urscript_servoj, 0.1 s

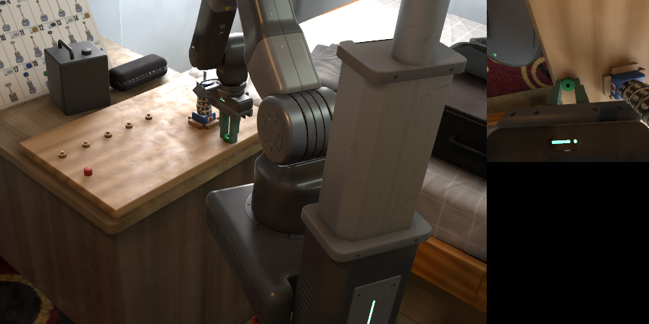R joints -4 50 106 0 23 -104, 461 -38 38, 0 0 -100, 95 32 0, 23. Torso joints 453. Base. Camera -689 450 797, 75 -35 -55, -38 -92 6
servoj([-0.0694, 0.8786, 1.8556, -0.0080, 0.4068, -1.8224])
rq_move(201)
set_torso([0.453])
set_base([0.000, 0.000, 0.0000])

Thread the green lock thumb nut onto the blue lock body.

servoj([-0.0695, 0.8296, 1.8600, -0.0063, 0.4515, -1.8503])
rq_move(255)
set_base([0.000, 0.000, 0.0004])
